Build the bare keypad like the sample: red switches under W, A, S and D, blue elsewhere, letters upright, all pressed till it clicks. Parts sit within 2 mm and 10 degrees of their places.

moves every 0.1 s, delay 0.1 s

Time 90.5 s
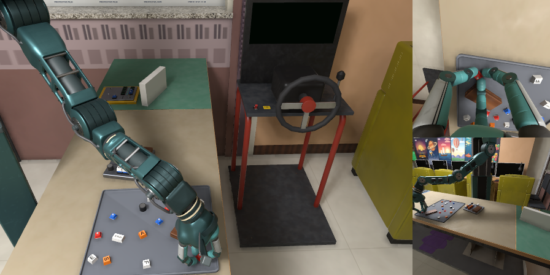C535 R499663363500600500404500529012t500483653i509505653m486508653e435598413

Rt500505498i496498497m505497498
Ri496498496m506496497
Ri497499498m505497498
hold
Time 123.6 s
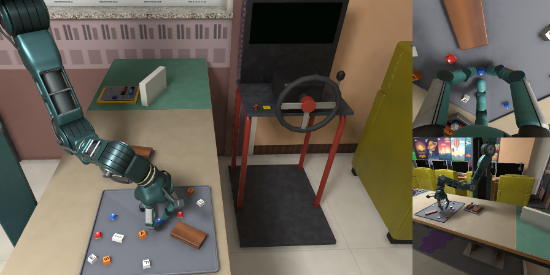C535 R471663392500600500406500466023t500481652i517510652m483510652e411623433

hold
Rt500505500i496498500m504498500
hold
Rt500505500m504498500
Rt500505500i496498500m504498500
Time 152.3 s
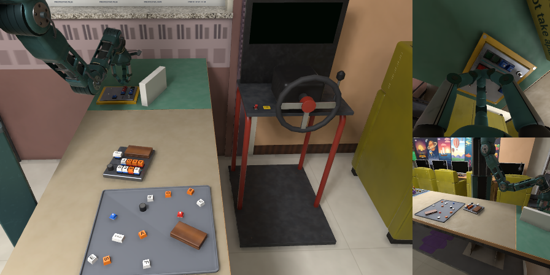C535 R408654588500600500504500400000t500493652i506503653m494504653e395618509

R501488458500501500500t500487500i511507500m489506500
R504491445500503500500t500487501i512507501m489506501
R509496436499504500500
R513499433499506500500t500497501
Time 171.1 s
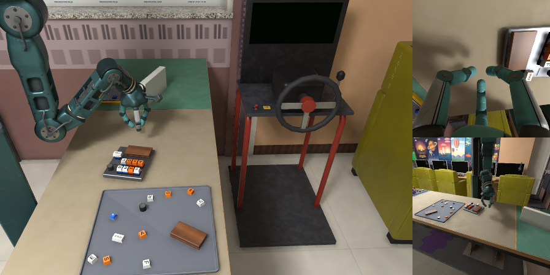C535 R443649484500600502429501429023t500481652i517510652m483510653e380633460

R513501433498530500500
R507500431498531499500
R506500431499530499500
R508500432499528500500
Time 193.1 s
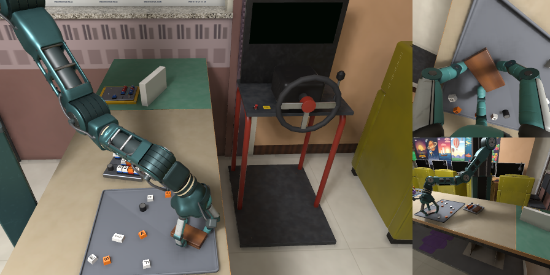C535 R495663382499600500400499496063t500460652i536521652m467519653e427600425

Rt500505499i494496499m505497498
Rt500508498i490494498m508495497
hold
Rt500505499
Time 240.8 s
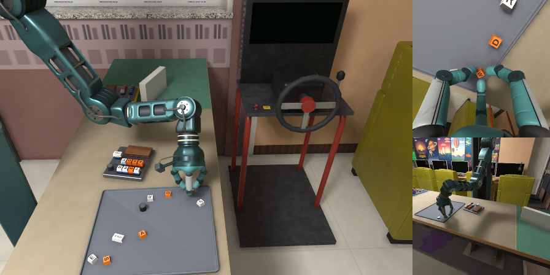C535 R492662420499600500496500600022t500481652i517510653m484509653e427610452

Rt500504500i495497500m505497500
Rt500504501i495497500m505497500
Rt500504501i495497500m505497500
Rt500505500i495497500m501499500
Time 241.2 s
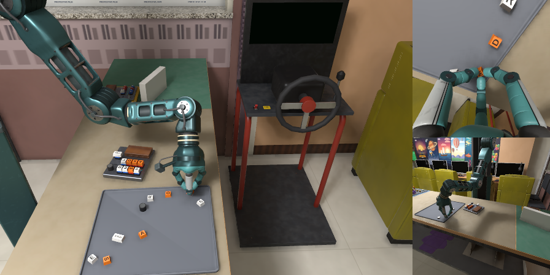C535 R492662420499600500496500600010t500486652i511506653m489506653e427610452

Rt500507499i495497499
Rt500507499
Rt500503499i498499499m503498498
Rt500504497i495497497m507496496
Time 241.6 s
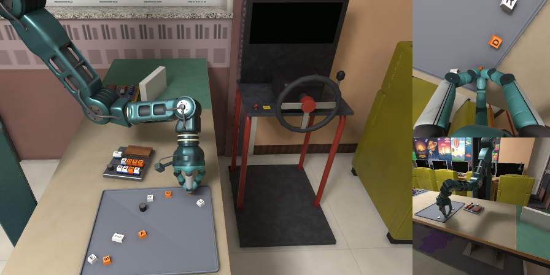C535 R492661420500600500496500600003t500490654i506504653m489506654e427610452

hold
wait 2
R500501498
R500501495
R500501494
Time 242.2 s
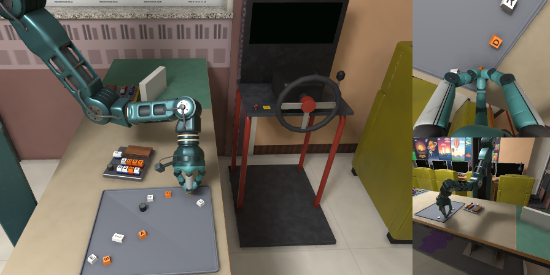C535 R492661420500600500496500600003t500490653i506504653m489506653e427610452

R500501495
hold
hold
hold
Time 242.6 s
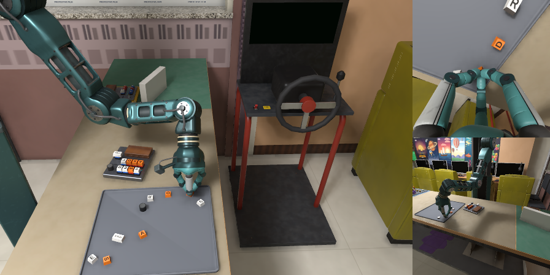C535 R492661418499600500495500600003t500490653i506504653m489506653e427609451

Rt500503499i497498498m506497497
Rt500498499i502501499m501499498
Rt500493500i508505500m496503499
Rt500491500i510506500m493504499
Rt500491501i509505501
Rt500496500
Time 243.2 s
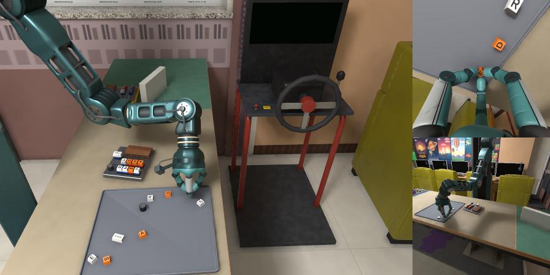C535 R492662418499600500496500600017t500483652i513508652m486508652e427609451

hold
hold
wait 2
R500493500t500499500i502501500m499501500
R500487500
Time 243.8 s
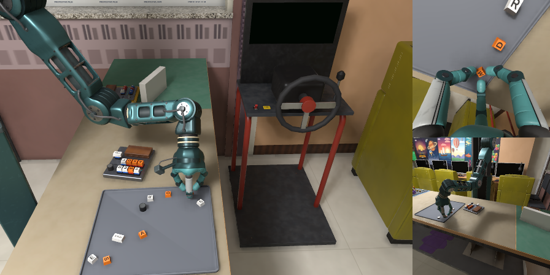C535 R492662418499600500496500600023t500480652i517510653m483510652e427609451

R500485500t500499500
R499488501t500499500
R499495501
R499502500
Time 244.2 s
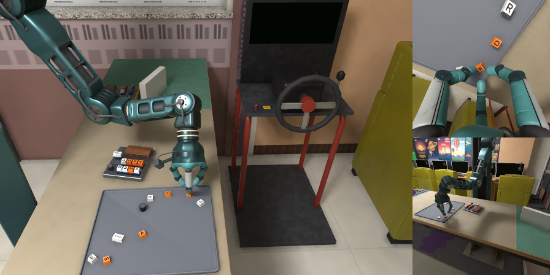C535 R492656418500600500496500600026t500479652i518511653m482511652e428609451

R499505500
R500503500
hold
R500501500
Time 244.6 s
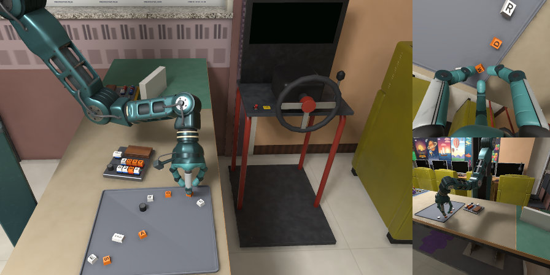C535 R491658418499600500496500600026t500479652i518511653m482511652e427609451

R500501500
hold
hold
R499501500
R498503500500499499500
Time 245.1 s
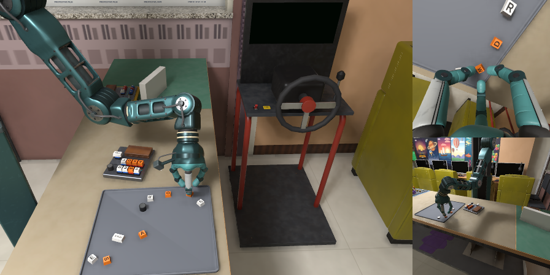C535 R491658418499600500496500600026t500479652i518511653m482511652e427609451

R498507500
R499510500
R499511500
R500510500
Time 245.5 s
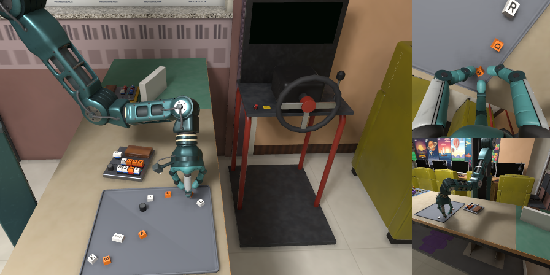C535 R491661418500600500495500600026t500479652i518511653m482511652e426610452

R500507500
hold
R500501500
hold
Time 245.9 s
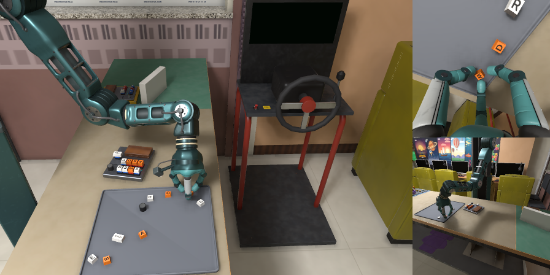C535 R491663418500600500495500600026t500479652i518511653m482511652e426610452

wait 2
Rt500505500i495497500m504498500
hold
Rt500505500m504498500
Rt500505500i495497499m504498500
Rt500503500i495497499m502499500
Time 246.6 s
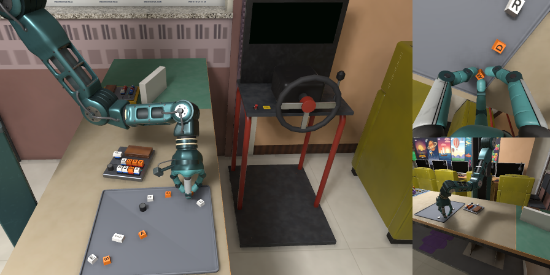C535 R491663418500600500495500600018t500483652i514508653m485509652e426610452

Rt500499500i495497500m499500500
Ri496498500
Ri496498500
Ri495497500
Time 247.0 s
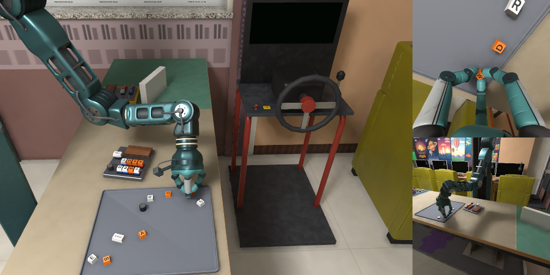C535 R491663418500600500495500600014t500483653i509505653m484509653e426610452

Rt500504498i496498498m505497498
Rt500505498i497498497
Rm505497498
hold
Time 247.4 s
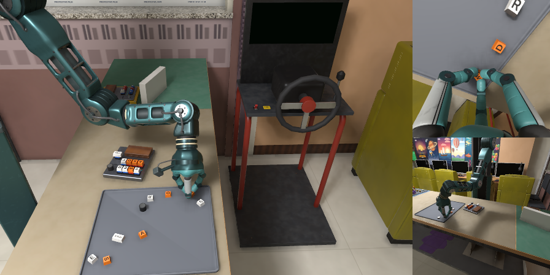C535 R491663418500600500495500600009t500484652i506503652m486508652e426610452

hold
R500498500i499499500
R500495500
R500491500
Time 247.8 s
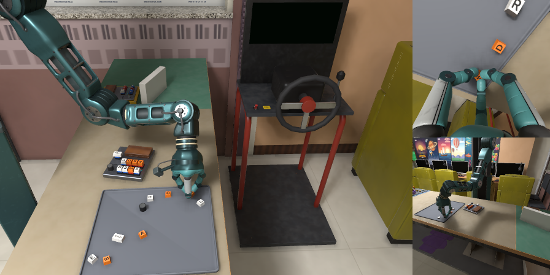C535 R491663418500600500495500600009t500485652i506503651m486508652e426610452

R500487501
R502479503
R507471507500499499500
R517464515499500497500
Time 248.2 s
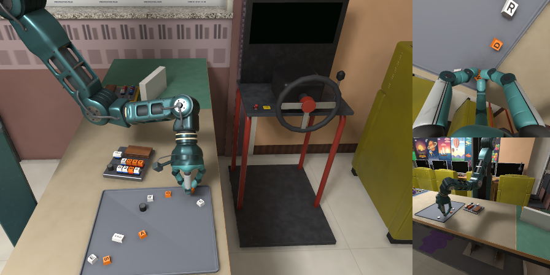C535 R491658419500600500495500600009t500485652i506503651m486508652e427610452

R527462525499503494500
R536465533500507491500
R542470538501511489500
R546476541503516486500
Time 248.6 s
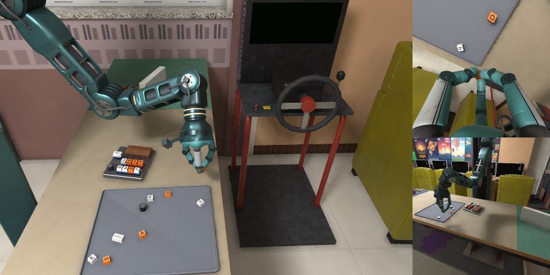C535 R501643427509600499499501600009t500485652i506503651m486508652e434606455

R547480542505519484500
R547484543508521482500
R546486545511523482500m505498498
R543488547515526482500
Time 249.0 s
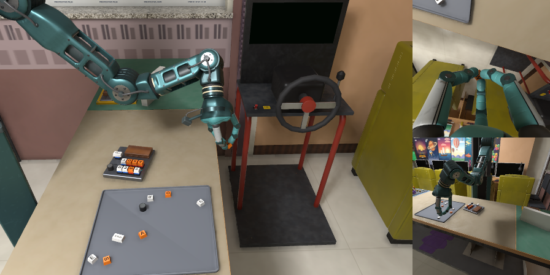C535 R521634444530596500523493597009t500485652i506503651m486508652e445597462

R539489550518528483500t500504499m506498498
R529492553522531487500m506498497
R519493555526533491500t500505498i498499499m507498497
R508495554528535495500m507498497
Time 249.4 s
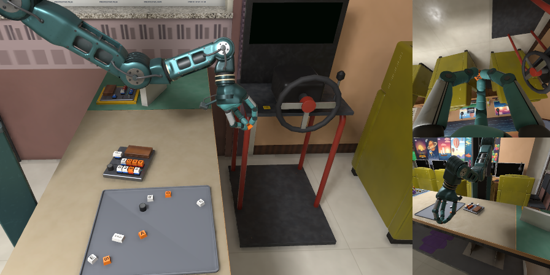C535 R538630465551586505553464576009t500485652i506503651m486508652e453587469

R500497551529534498500m506498497
R492498547529534500500m506498497
R485499544529534501500m507498497
R477500540529534503500m507498497
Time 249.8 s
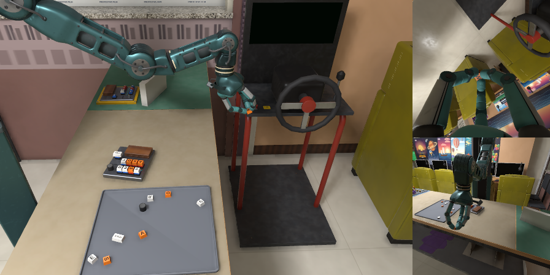C535 R540628486560580510576440524009t500485652i506503651m486508652e455584474

R470501538530533505500m507498497
R464500536529533507500m507498497
R458501535529533509500m507498497
R451501534528533511500m507498497
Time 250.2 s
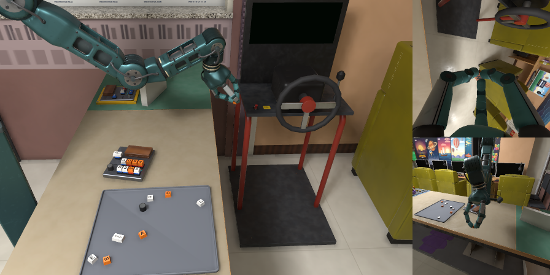C535 R529628502560579512576447463008t500485652i506503651m486508652e446594475

R445501532526532514500m507498497
R441501531523530515500m507498497
R440501529520528516500m507498497
R439501527516525517500m507498497
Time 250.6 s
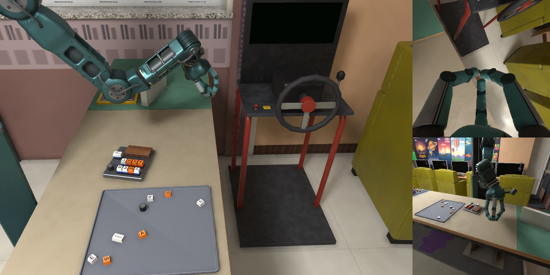C535 R507629516552584515555480419008t500485652i506503651m486508652e431607476

R439501526513522518500m507498497
R438502525509519518500m507498498
R438502524506516517500m507498498
R438502523503512516500m507498497
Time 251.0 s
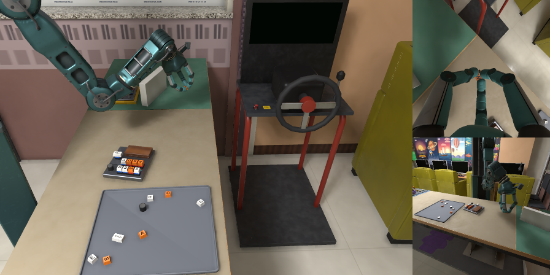C535 R482629528537591517527507404009t500485652i506503651m486508652e416614477

R438502523500507515500m507498497
R438501523496500513500m507498497
R438501523494494512500m507499497
R439501525493488510500m507499497
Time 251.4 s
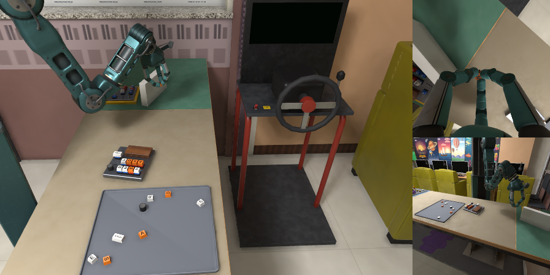C535 R456630537519597515515512402008t500485652i506503651m486508652e407616479

R440502528492484509500m507499497
R444504534492481507500m507499497
R448506541492482506500m507499497
R459511549494484504500m507499497
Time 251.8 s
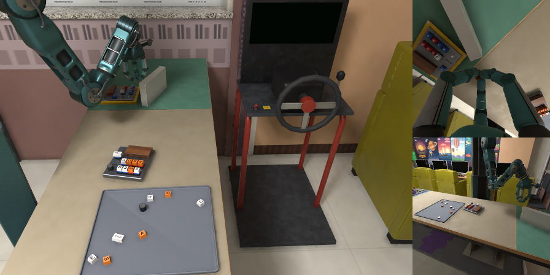C535 R431631549505600506533504406008t500485652i506503651m486508652e404615487

R470516556497487503500m507499497
R484523558499491502500m507499497
R494527555500494501500m507499497
R501528541m507499497
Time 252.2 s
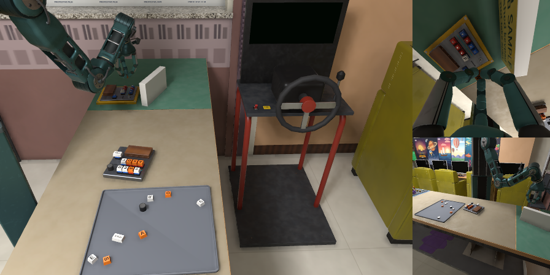C535 R418637570500600499550499413008t500485652i506503651m486508652e403609502

R503526527m507499497
R504524515m507499497
R503522509m507499497
R502517503m507499497
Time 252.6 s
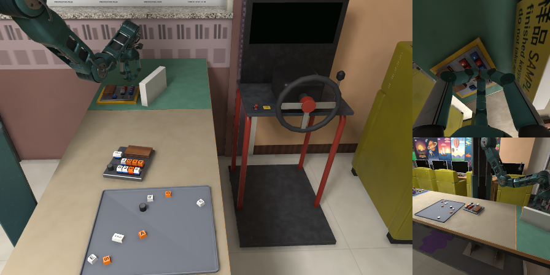C535 R418648583500600499552499415008t500485652i506503651m486508652e404604509

R501512501t500503498i499499499m505499498
R501507500m505499498
R501504500m505499498
Rm505499498
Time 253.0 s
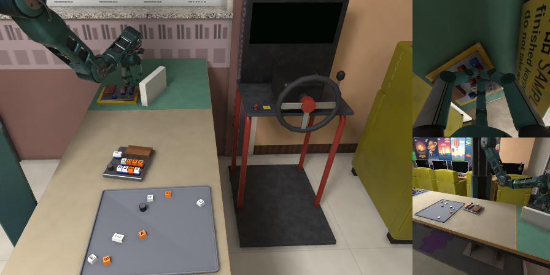C535 R419654584500600500552500415009t500485652i506503651m486508652e404605509

Rm505499498
Rm505499498
R500500500500499500500m505499498
Rm505499498
Rm505499498
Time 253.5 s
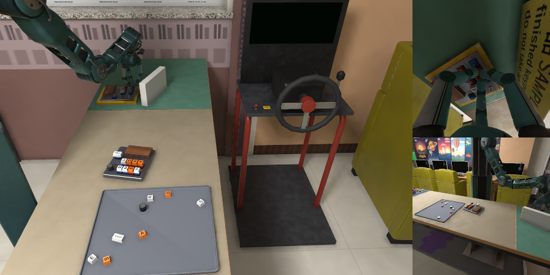C535 R419654584500600500553500415009t500485652i506503651m486508652e404605508

Rm505499498
Rm505499498
R500501500m505499498
R500504500m505499498
R499507500m505499498
R499507500500499500500m505499498
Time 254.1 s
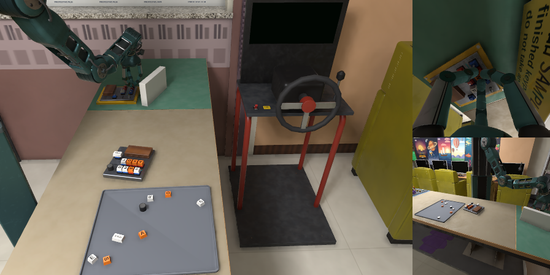C535 R419655584500600500553500415009t500485652i506503651m486508652e404605508

R499505500m505499498
R500503500m505499498
R500503499m505499498
R500502500m505499498
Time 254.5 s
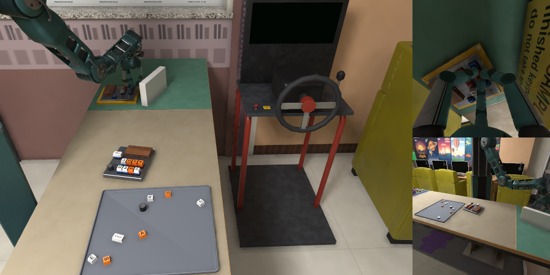C535 R419657584500600500554500416009t500485652i506503651m486508652e404605508

Rt500503499m505499498
Rm505499498
Rt500504499i498499499m506498497
Rt500503499m505499498
Rt500501500i499500500m502499500
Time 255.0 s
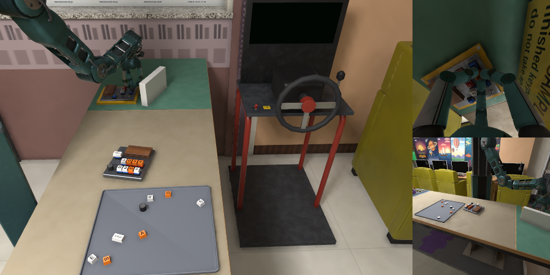C535 R419657584500600500554500416009t500485652i506503651m486508652e404605508

Rt500499500i501500500m499500500
Rt500498500i501501500m499501500
Rt500497500i502501500m498501500
Ri502501500m498501500
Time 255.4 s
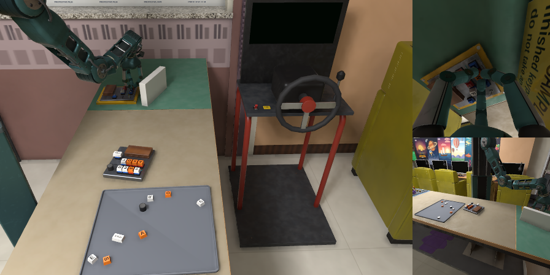C535 R419657584500600500554500416010t500485652i506504651m486508652e404605508

Rt500497500m498501500
Rt500497501m497502501
Rt500496501
R499497500
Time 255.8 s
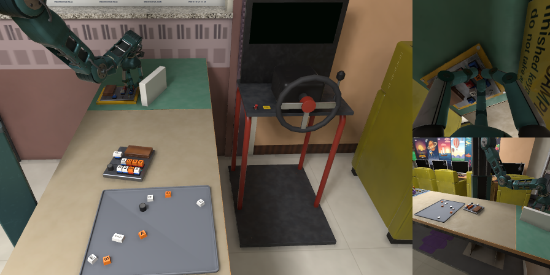C535 R419657584500600500554500416012t500484651i508505651m485509651e404605508

R499493500m497502501
R500491500t500497502
R501492500t500501500i506503500m501499500
R501495500t500502500i507504501m502499500
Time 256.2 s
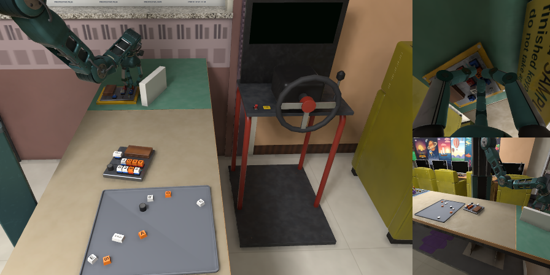C535 R418655584500600500554500416017t500480652i508505651m482510652e404605508

hold
hold
R496500500t500502500i498499500m502499500
R493501499t500504500i496498500m504498500
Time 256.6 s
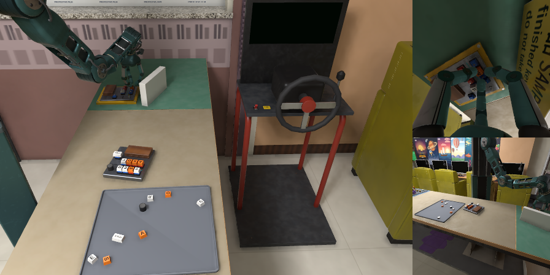C535 R419654584500600500554500416019t500482652i515508652m484509652e404605508

Rt500504500
R499501500t500504500i496498500m504498500
Rt500504500i496498500m504498500
R500502500t500504500i496498500m504498500
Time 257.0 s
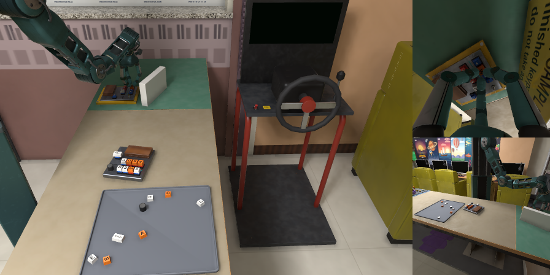C535 R417654584500600500554500416011t500487652i511506652m487507652e403605508

R500504500t500504500i496498500m504497500
R500507500t500504500i496498500m504497500
R500508500t500504500i498499500m504497500
R500511500t500505500i500500499m505497500
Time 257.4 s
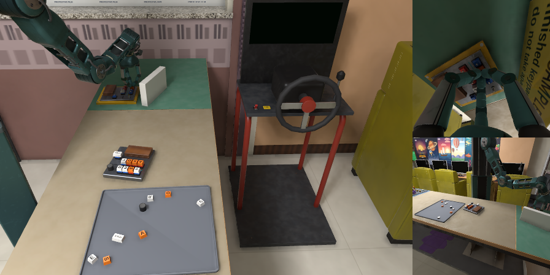C535 R417655584500600500554500416002t500491652i508504653m491505653e403605508

R500512500t500506497i491495495m508495495
Rt500517489i477487483m522487484
Rt500527479i466480469m533481469
R500510500t500530477i463479464m533481467
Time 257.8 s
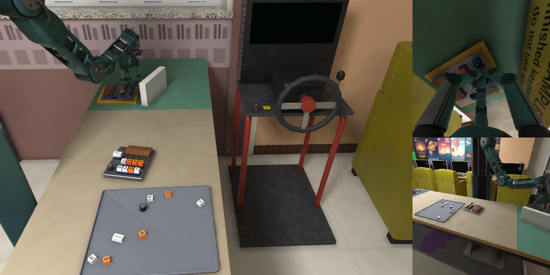C535 R417656584500600501554501416000t500492653i508504653m495503651e403605508

R499502498t500529478i464479465m531482469
R498494497t500528479i465480466m531482470
R498490498
R499489499t500527480i466480467
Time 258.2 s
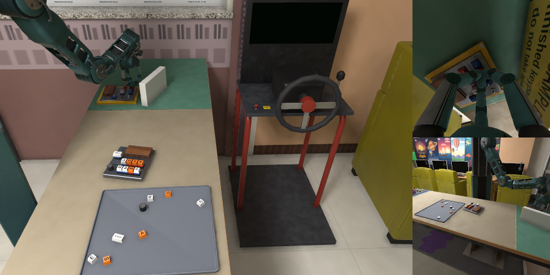C535 R417655584500600500554500416000t500493651i506503651m496502650e403606508

R500493499
R501497500
hold
hold
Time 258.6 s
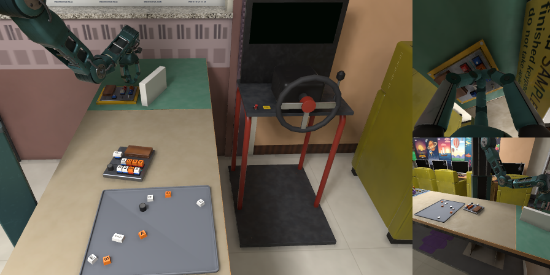C535 R417652584500600500554500416000t500493651i506503651m496502650e403605508

R498489492m531482470
R497479482t500518487i475486478m522488481
R495476465t500499497i496498494m502499496
R495481450t500485501i512507501m486508502
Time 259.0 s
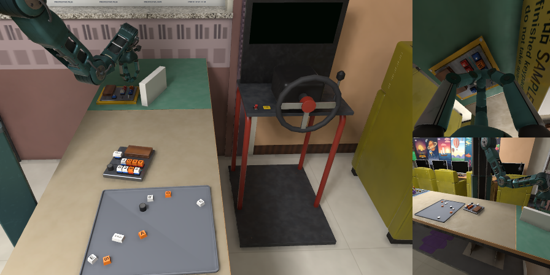C535 R416648581500600500554500416000t500493651i506503651m495503650e402607506

R496487439499502500500t500484502i514508502m485509503
R499493434499503500500
R503498432499504501500t500495501
R507501432499506501500i502501500m498501501
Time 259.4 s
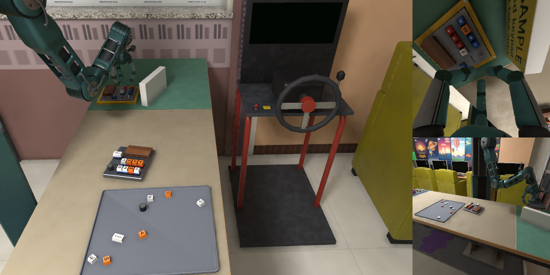C535 R415642558501600501552500415025t500478652i517510652m482510652e398615490

R512501433499509500500t500501500
R516501433498512500500
R521501434498515500500
R525501436499518500500
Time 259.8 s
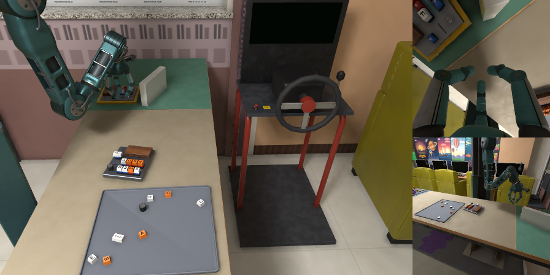C535 R418642534500600501544501410029t500477653i519511652m480511653e392620471

R529501438499521500500t500501500i499500500m501499500
R532501439499524500500
R535501441499527500500
R537501443498528500500
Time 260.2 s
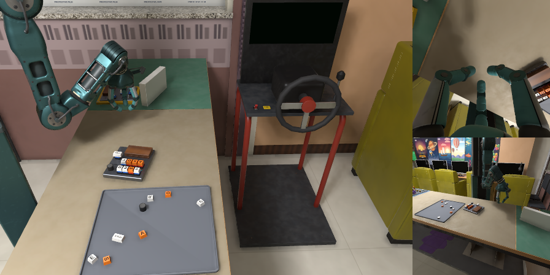C535 R429642505500600501514501401027t500479652i519511652m481511653e384621461

R540501444498528500500
R542500445498528499500
R543500445499526499500
R544501446499523499500
